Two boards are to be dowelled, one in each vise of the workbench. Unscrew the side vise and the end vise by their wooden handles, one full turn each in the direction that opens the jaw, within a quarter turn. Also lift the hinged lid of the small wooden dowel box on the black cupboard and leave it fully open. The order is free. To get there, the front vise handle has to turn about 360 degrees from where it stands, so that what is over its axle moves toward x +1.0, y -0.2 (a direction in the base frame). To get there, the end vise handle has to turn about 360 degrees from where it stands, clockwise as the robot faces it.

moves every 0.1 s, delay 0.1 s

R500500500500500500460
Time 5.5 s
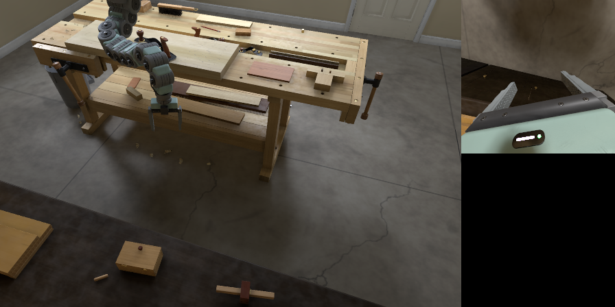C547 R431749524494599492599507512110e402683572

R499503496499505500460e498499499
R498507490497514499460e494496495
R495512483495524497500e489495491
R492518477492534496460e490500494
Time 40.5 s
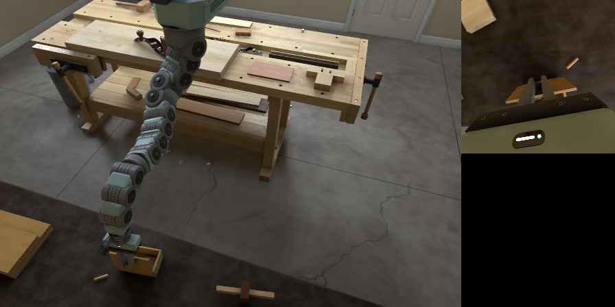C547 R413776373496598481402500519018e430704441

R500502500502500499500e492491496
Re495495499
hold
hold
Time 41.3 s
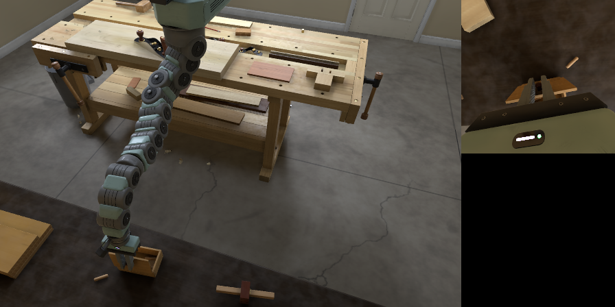C547 R412776373497599483402500519018e426700439

R500498500
hold
R500498499
R501498499
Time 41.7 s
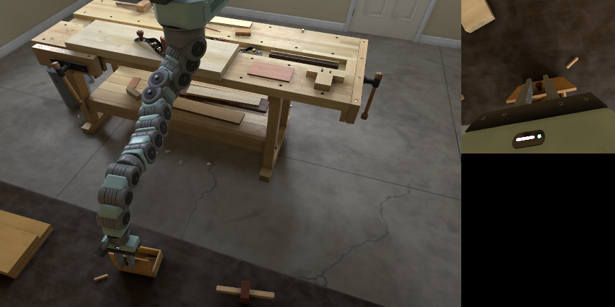C547 R412776373497599483402500519027e426700439

R500496498498500501500
R499494498496500501500
R500487498492499501500
R499480497489500502500
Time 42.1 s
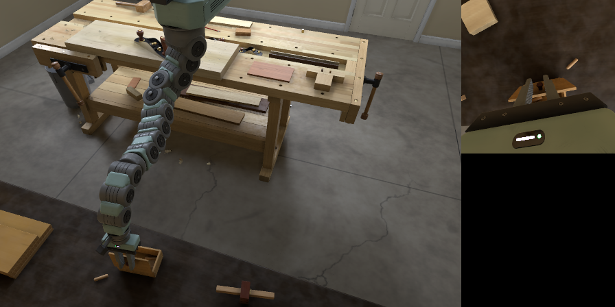C547 R412773372496598479402500519027e428702440

R501481502489500502500
R502483506489500502500
R502487514489500502500
R504495523491501502500
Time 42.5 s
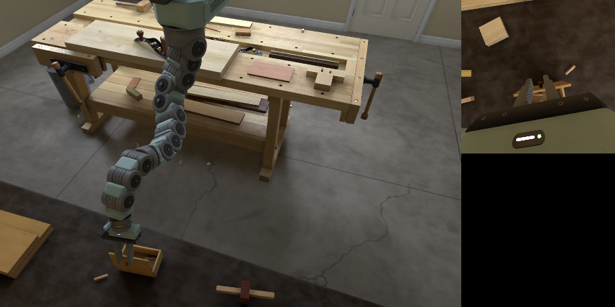C547 R413764374494592460402501518027e443711450

R504504528493501502500
R504510526494500502500e531517525
R503516517497500502500e520514517
R501518506
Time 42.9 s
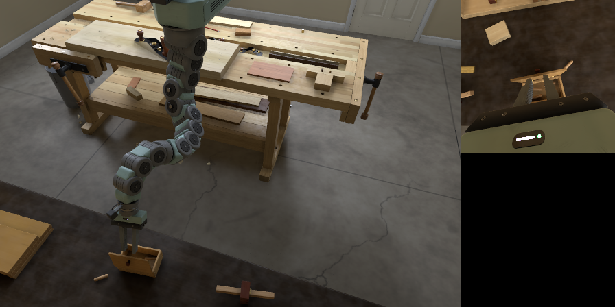C547 R415766384492587452402501518027e454717458

R498516494
R498512488502500500500
R498506486503500500500
R498502487
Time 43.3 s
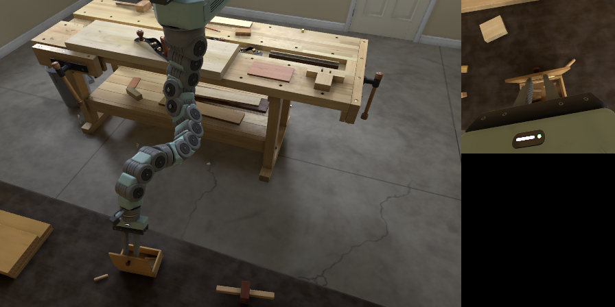C547 R414773381491588454402500519027e453720459

R498500490
R498500493500500499500
R499501496
R500500498
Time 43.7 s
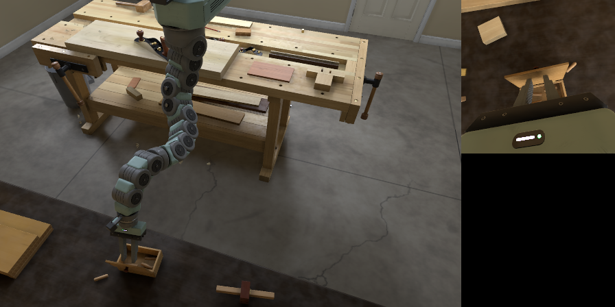C547 R413773377492589455402500518027e449719456

R502497504499500500500
R502494510
R504493516499500500500
R503490517
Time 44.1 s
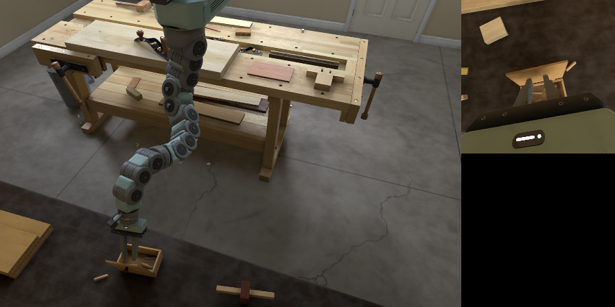C547 R414772380492589454402500518027e451719457

R503490515
R502493511
R501498506
R501500502
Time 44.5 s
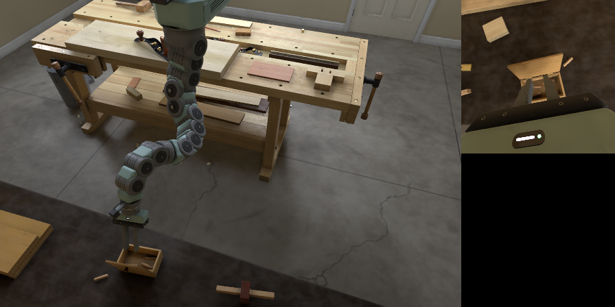C547 R415768386492588454402500519027e455719460

hold
hold
hold
B498501499
B495504498
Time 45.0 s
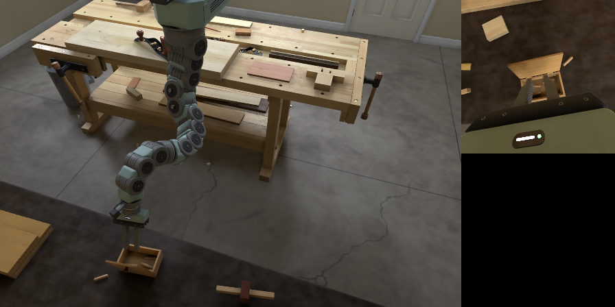C547 R415768386492588454402500519027e456719460

B492508496
B489511495
B486514494
B482517492
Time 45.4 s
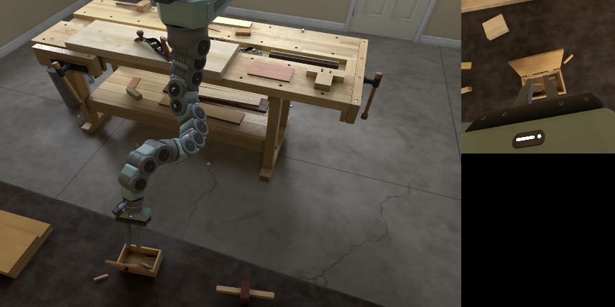C547 R417768388491588454402500520027e459719462

B479520490
B477523489
B474526488
B471529487
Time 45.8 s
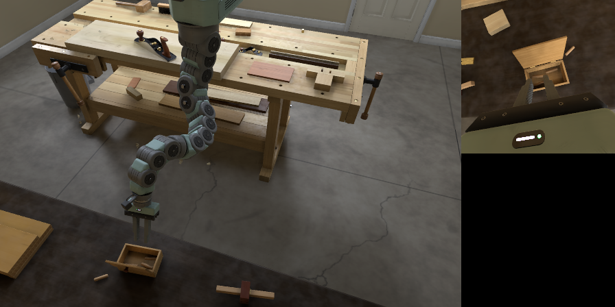C547 R425768396490588455403500523027e470719469

B468532486
B466534485
B464536483
B461539482
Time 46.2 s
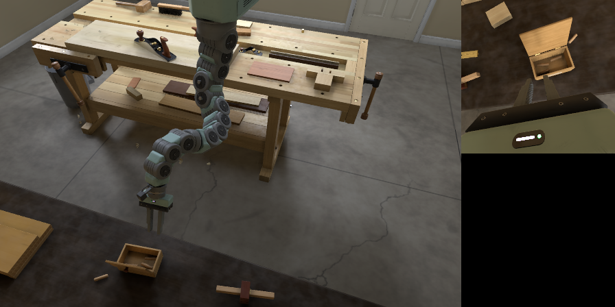C547 R435768405488588455404500527027e481719474

B459541482
B457543481
R500500500 B456544479
B454546479
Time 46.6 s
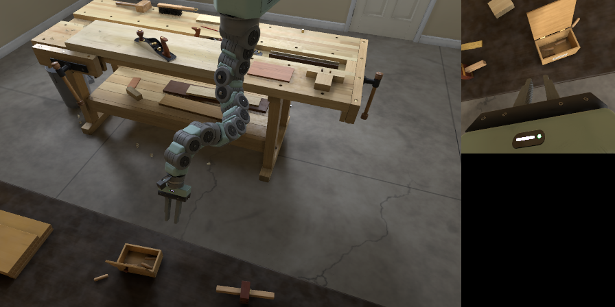C547 R449768416485588456405500532027e500719484

B453548479
B451549478
B450550477
B450551476
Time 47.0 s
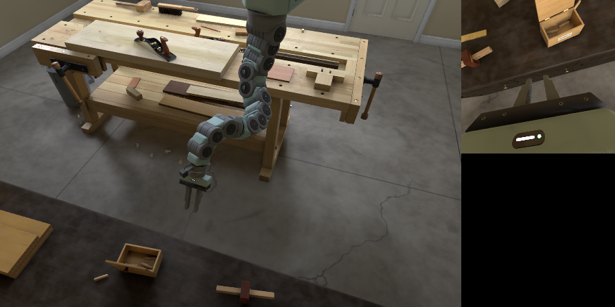C547 R467768429482588457408500538027e522719493

B449552476
B448552477
B448552477
B448552476
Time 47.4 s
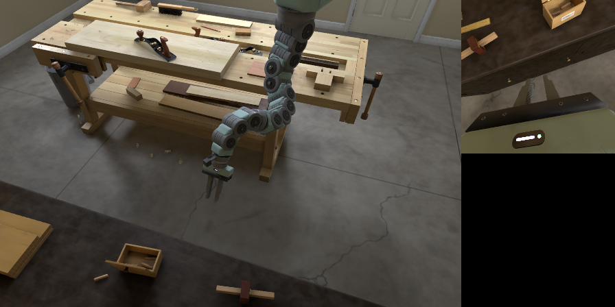C547 R490768443479588458411500546027e553719503

B449553476
B449552476
B449551477
B449551477
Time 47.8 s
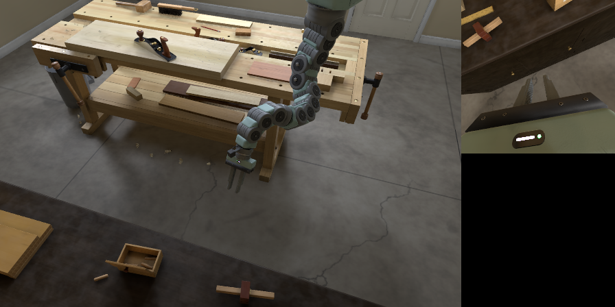C547 R509768453476588460414500551027e572719508

B451550477
B452549478
B453547479
B454546479
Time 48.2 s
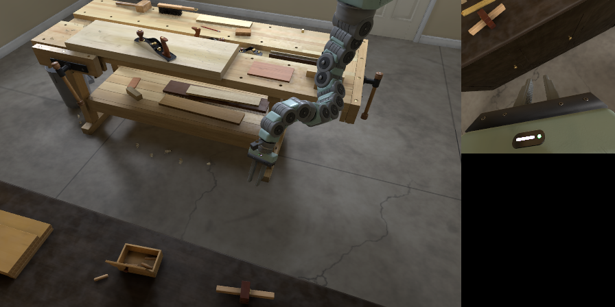C547 R530768462473588462418500557027e597719512

B456544480
B458542481
B460540481
B462538482
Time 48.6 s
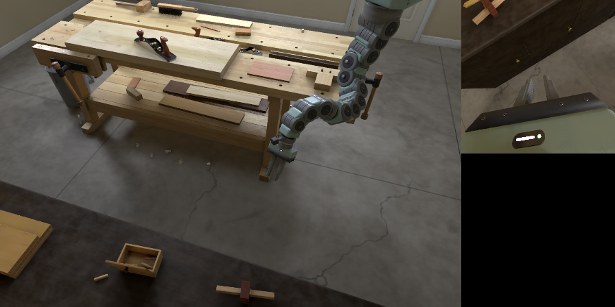C547 R550768469471588463422500562027e620719515

B464536484
B466534485
B469531486
B472528487
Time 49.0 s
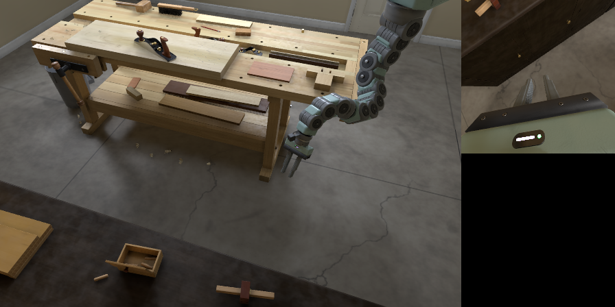C547 R568768474469588465425500567027e642719516

B475525488
B477522490
B480519491
B483516492
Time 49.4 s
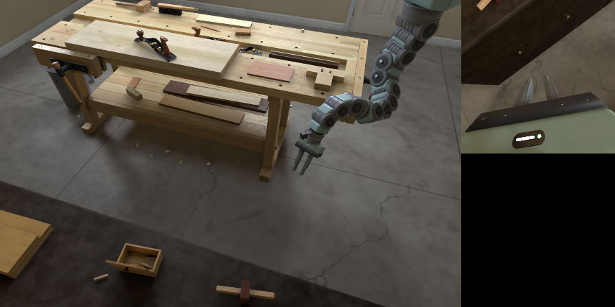C547 R579768476468588466428500569027e654719516

B487513494
B490510496
B493507497
B496504498
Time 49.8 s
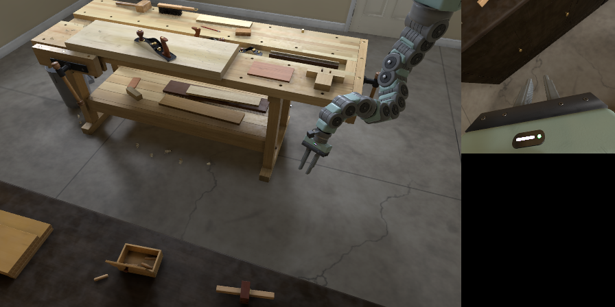C547 R584768477467588467429500570027e658719515

hold
hold
hold
B497501500
